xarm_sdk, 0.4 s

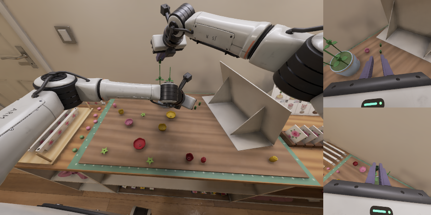R 721 107 314, 68 36 -64, 47 -88 0, 11. L 610 -63 131, 66 -37 -66, -49 -87 0, 27. Base. Camera 152 12 515, 71 11 -69, 15 -99 0
right.set_servo_cartesian([721.4, 106.6, 313.7, -180.0, -50.0, 27.9])
right.set_gripper_position(76)
left.set_servo_cartesian([609.9, -63.0, 131.0, 179.7, -48.8, -29.0])
left.set_gripper_position(182)
base.move(0.0, 0.0, 0.0)

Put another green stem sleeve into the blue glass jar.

right.set_servo_cartesian([721.1, 106.6, 314.0, -179.9, -50.0, 27.9])
right.set_gripper_position(50)
left.set_servo_cartesian([665.5, -110.3, 85.6, 179.9, -50.1, -31.4])
base.move(-0.1, 0.0, 0.0)
